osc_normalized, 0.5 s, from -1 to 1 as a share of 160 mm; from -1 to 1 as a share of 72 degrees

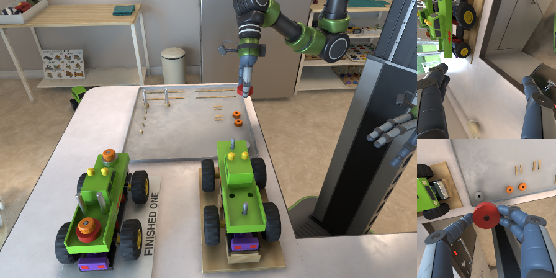R 387 -255 1134, -1 -2 -100, -68 -73 2, 39, tips 0 -29 145, 12 26 146, -12 27 146. L 297 141 1100, 65 -24 -72, -68 25 -69, 126, tips 0 75 145, 12 -74 147, -12 -74 147. Base. Camera 965 287 1567, -49 -61 -63, -78 63 0

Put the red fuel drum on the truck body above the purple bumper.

[0.524, 0.555, 0.048, 0.000, 0.003, 0.079, 0.62, 0.000, 0.000, 0.000, 0.000, 0.000, 0.000, 0.000, 0.000, 0.000, 0.004, -0.001, -0.001, 0.000, 0.000, 0.000, -1.00, 0.000, 0.000, 0.000, 0.000, 0.000, 0.000, 0.000, 0.000, 0.000, 0.000, 0.000, 0.000]
